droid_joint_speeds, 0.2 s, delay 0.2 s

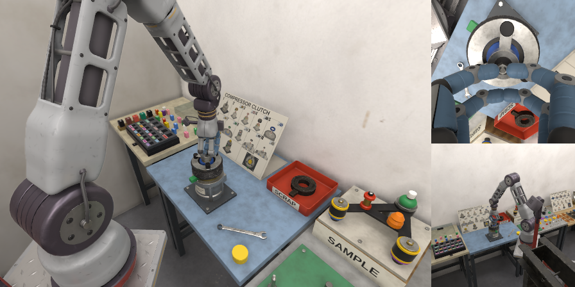R joints 29 26 121 0 33 -19, 652 -221 208, 0 0 -100, 98 -17 0, 7, tips 18 -12 130, 18 12 130, -18 6 129, -18 -5 129. Torso joints 479. Base. Camera -16 -313 709, 82 9 -56, 7 -100 -6

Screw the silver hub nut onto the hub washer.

[-0.03, -0.06, 0.11, 0.00, -0.06, 2.22, 1.00, 0.000, 0.000, 0.000, 0.000, 0.000, 0.000, 0.000, 0.000, 0.000, 0.000, 0.000, 0.000, 0.000, 0.000, 0.000, 0.00]
